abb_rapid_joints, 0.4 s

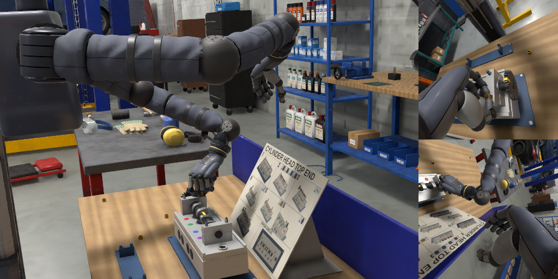R joints 84 26 -75 68 109 -70 -82, 641 -52 1234, 37 12 -92, -38 92 -4, 44, tips 15 17 124, 21 76 126, 4 76 125, -12 77 122, -27 78 110. L joints 59 18 -85 55 100 -90 -125, 472 110 923, 0 0 -100, 94 35 0, 2, tips 18 -34 106, 19 -57 108, 7 -45 62, -10 -43 56, -22 -42 51. Torso joints 900. Base. Camera 53 -1274 1452, 30 92 -23, 95 -32 -5
T_ROB_R: MoveAbsJ [84.3,25.5,-75.0,68.0,108.6,-69.9,-82.4], vmax, fine, tool0;
T_ROB_R: g_MoveTo 44.3;
T_ROB_R: Set_thumb [14.7,16.8,124.0];
T_ROB_R: Set_index [21.1,76.4,125.7];
T_ROB_R: Set_middle [3.6,75.9,124.9];
T_ROB_R: Set_ring [-12.2,76.9,121.9];
T_ROB_R: Set_little [-27.1,78.5,109.6];
T_ROB_L: MoveAbsJ [58.7,17.6,-85.4,55.1,99.5,-89.5,-125.0], vmax, fine, tool0;
T_ROB_L: g_MoveTo 2.4;
T_ROB_L: Set_thumb [17.5,-33.7,106.3];
T_ROB_L: Set_index [18.5,-57.5,108.4];
T_ROB_L: Set_middle [6.7,-44.7,62.3];
T_ROB_L: Set_ring [-9.7,-42.5,56.0];
T_ROB_L: Set_little [-22.0,-41.7,51.2];
Set_torso [900.0];
Set_base [0.0,0.0,0.0];

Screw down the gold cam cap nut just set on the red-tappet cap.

T_ROB_R: MoveAbsJ [84.3,25.6,-74.9,67.9,108.7,-69.9,-82.5], vmax, fine, tool0;
T_ROB_R: g_MoveTo 44.2;
T_ROB_R: Set_thumb [14.6,16.3,124.0];
T_ROB_R: Set_index [21.1,77.2,125.7];
T_ROB_R: Set_middle [3.6,76.6,125.3];
T_ROB_R: Set_ring [-12.2,76.2,121.9];
T_ROB_R: Set_little [-27.1,78.6,109.6];
T_ROB_L: MoveAbsJ [58.9,17.2,-85.8,55.1,98.8,-89.9,-125.9], vmax, fine, tool0;
T_ROB_L: g_MoveTo 9.2;
T_ROB_L: Set_thumb [17.5,-29.6,106.9];
T_ROB_L: Set_index [17.4,-61.3,108.5];
T_ROB_L: Set_middle [6.7,-44.8,62.2];
T_ROB_L: Set_ring [-9.9,-42.1,56.4];
T_ROB_L: Set_little [-21.5,-41.4,51.5];
Set_base [0.0,0.1,0.0];
